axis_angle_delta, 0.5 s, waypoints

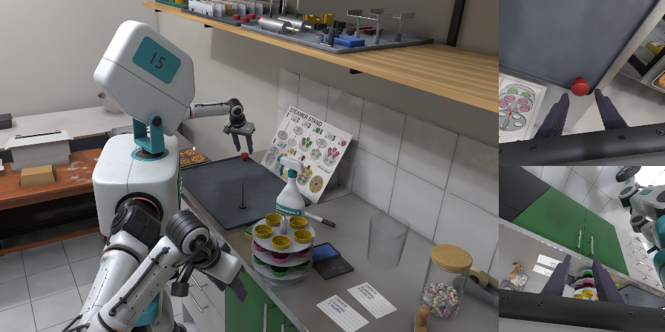R 263 -369 212, 34 37 -86, -73 68 1, 44. L 421 744 60, 22 34 -91, -84 54 0, 52. Base. Camera 197 -1117 878, 12 89 -43, 99 -12 2

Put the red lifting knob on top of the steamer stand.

right position: 0.1 0.0 0.0
left position: 0.2 0.0 -2.6; rotation: 0.17 0.98 -0.10 0.2; gripper: 2.4
